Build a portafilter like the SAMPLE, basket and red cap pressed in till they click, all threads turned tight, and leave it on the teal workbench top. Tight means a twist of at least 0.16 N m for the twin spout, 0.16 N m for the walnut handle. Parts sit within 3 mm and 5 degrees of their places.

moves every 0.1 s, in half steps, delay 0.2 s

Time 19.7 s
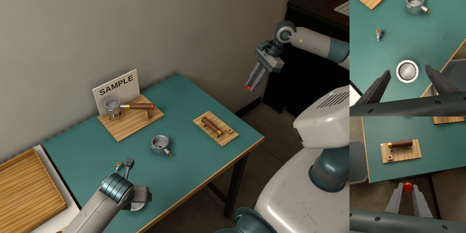C547 R579707485465593491466497594025e678663457 L462730371502591540600500495096e423669267

L498534499
L501524498
hold
hold
hold
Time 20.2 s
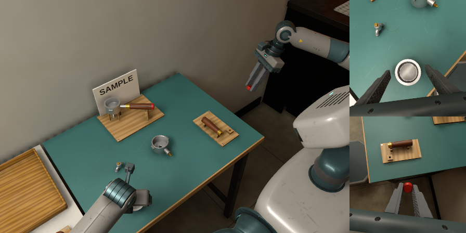C547 R579707485465593491467497594025e678663457 L461737372501591540600500499096e423674268

hold
L500500497500500500468
hold
hold
hold
L501498498
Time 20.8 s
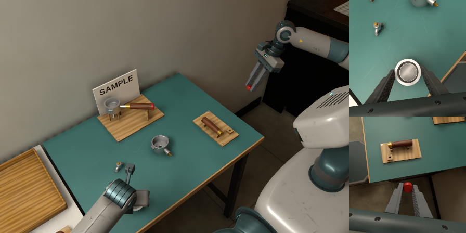C547 R579707485465593491467497594025e678663457 L461738372500591541600500499070e423674268

L501498498500500500492
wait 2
L501488498
L501474498500500500490
L503454505
L509440518
L520438542500498500500e485486567
L531446566e483494601
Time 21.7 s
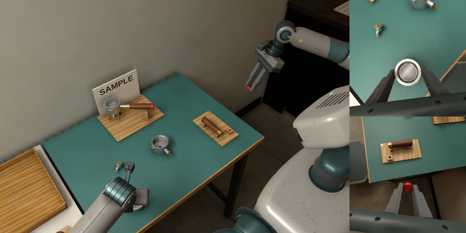C547 R579707485465593491466497594025e678663457 L461735372500592540600500499070e423673269

L544462595500496500500e485506637
L554478615
L559488627502496501500
L563490630
L559492622502496501500
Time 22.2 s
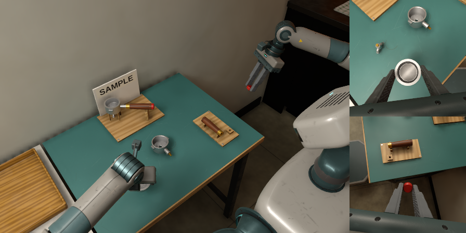C547 R579707485466593491467497594025e678663457 L468725386500592540600499501070e420672290

L553492609e529508636
L545494590
L536494573503498500500
L525496551
L515496533
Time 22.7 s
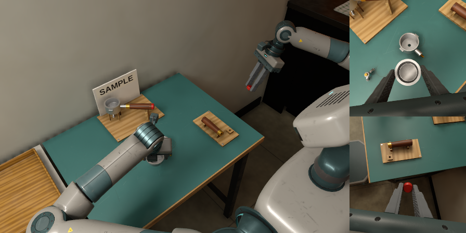C547 R579708486465593491466497594025e678663457 L479724411499592540600500503070e425675322

L507496516
hold
hold
hold
hold
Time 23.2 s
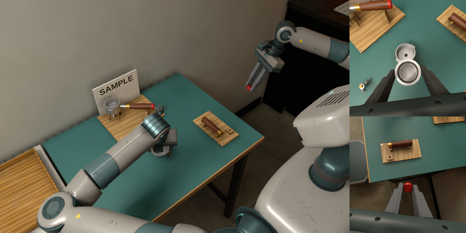C547 R579708486465593491467497594025e678663457 L483724419499591541600500504070e427676330

hold
hold
L498498496
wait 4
L499498504
L499500517
L498500537
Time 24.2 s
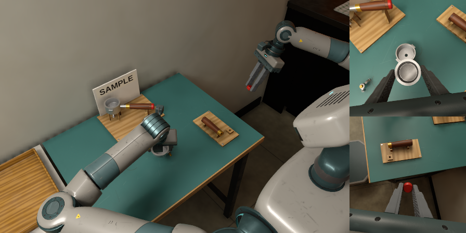C547 R579708486465593491467497594025e678663457 L483724419499591541600500504070e427676329

L497500554
L496502563
L496504563
L496510553
L497516539
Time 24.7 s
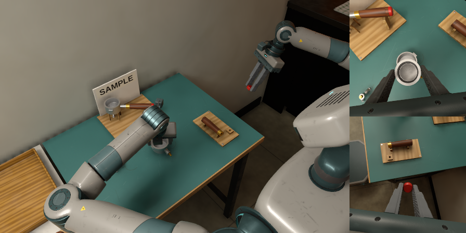C547 R579708486465593491467497594025e678663457 L482725428499592540600500504070e430676335

L500524523
L500528510
L499530502
L498530499
L500524497
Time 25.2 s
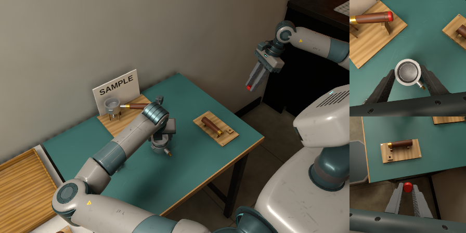C547 R579708486465593491466497594025e678663457 L482729435499591541600500504070e433678340

L500516497
hold
L500502497
hold
L500498497500500500512
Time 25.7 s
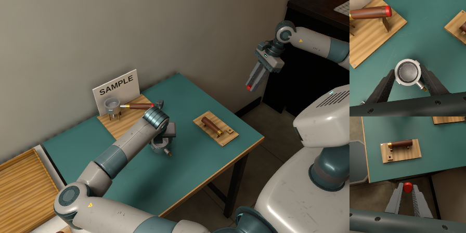C547 R579708486465593491467497594025e678663457 L482733436499591541600500504070e433681339

hold
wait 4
L500496500
L499492502
L501484506
L501476508
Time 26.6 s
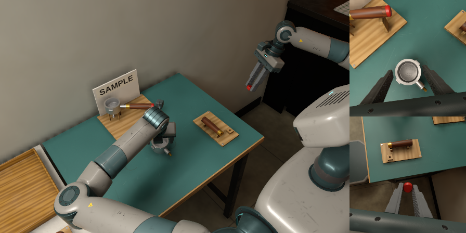C547 R579708486465593491467497594025e678663457 L482733436499591541600500504082e433681340

L500474510e502480514
L499478507
L499486504
hold
hold
